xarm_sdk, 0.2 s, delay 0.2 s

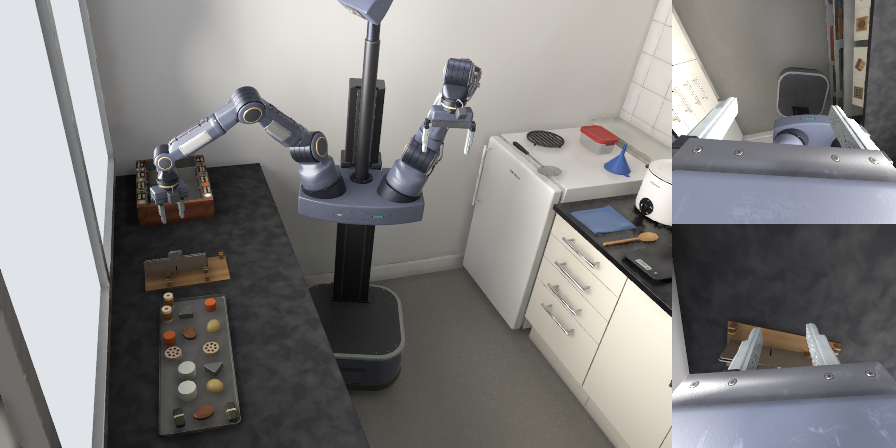R 307 -643 150, -1 0 -100, -59 81 0, 52. L 428 208 517, 0 0 -100, 0 -100 0, 110. Base. Camera 1940 -110 1248, -83 1 -56, -2 100 5
right.set_servo_cartesian([307.2, -642.9, 150.0, 179.7, -0.3, -144.1])
right.set_gripper_position(402)
left.set_servo_cartesian([428.3, 208.1, 516.7, -179.9, 0.1, 0.0])
left.set_gripper_position(850)
base.move(0.0, 0.0, 0.0)

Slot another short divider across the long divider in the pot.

right.set_servo_cartesian([407.8, -614.6, 138.1, 179.9, -0.1, -160.6])
left.set_servo_cartesian([428.4, 208.5, 516.6, -180.0, 0.1, 0.0])
